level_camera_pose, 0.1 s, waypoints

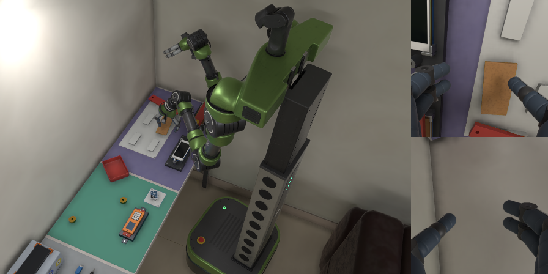R -81 1218 1576, -69 67 27, -49 -16 -85, 58, tips 0 -38 146, 12 37 147, -12 37 147. L -87 1556 1387, 2 100 -1, -96 2 28, 72, tips 0 45 145, 12 -44 147, -12 -44 147. Base. Camera 2445, 5 76 65, 100 -7 0
R480804644431567527451484415058t500500500i500500500m500500500 L478889597502600499404502528072t500500500i500500500m500500500 B500500500

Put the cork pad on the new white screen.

R480804644431567528451484414058i500500501m500500501 L472893607501600500404501528073t500501500
